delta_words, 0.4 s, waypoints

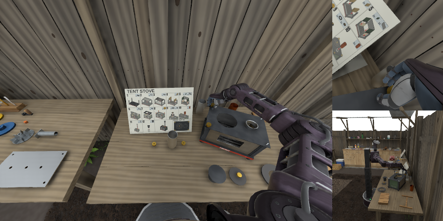R 278 474 497, 0 100 0, -39 0 92, 24, tips 13 21 105, 17 57 105, 3 58 106, -10 64 104, -24 60 92. Base. Head -12 46. Camera 1375, 0 72 70, 100 0 0

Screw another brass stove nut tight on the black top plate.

R right 39 up 1 away 26 tipaway 0 close 1t500500500i500501500m500498499r500494498l500500500 B500500499
